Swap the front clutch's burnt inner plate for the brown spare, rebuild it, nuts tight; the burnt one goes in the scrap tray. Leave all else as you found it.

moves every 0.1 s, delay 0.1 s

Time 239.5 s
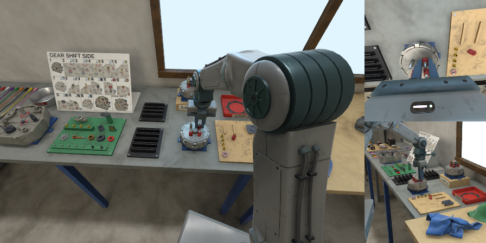C546 R519632372500600501600500495016e535531296 E521546

hold
R500501500500500500500
hold
R500495500
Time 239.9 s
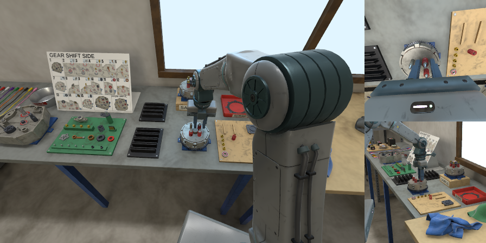C546 R518632372500600500600500495026e535531297 E521546

R500487500
R501480500
R501478500
R507483499
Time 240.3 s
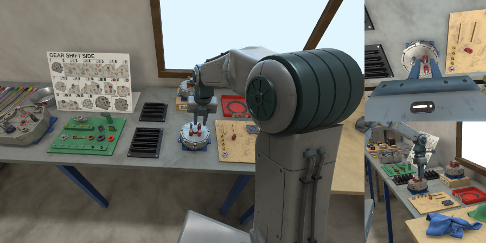C546 R519625372500600500600500495026e536529294 E521546

R518491498
R532496498
R545499496
R552500495
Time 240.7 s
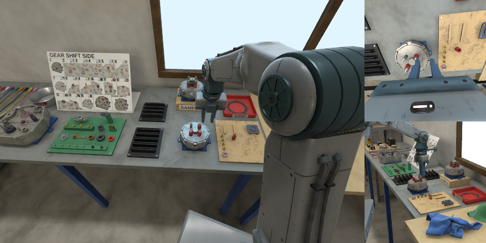C546 R531622371500600500600500495026e540527291 E521546

R554500495
R552504495
R548510496
R537520497
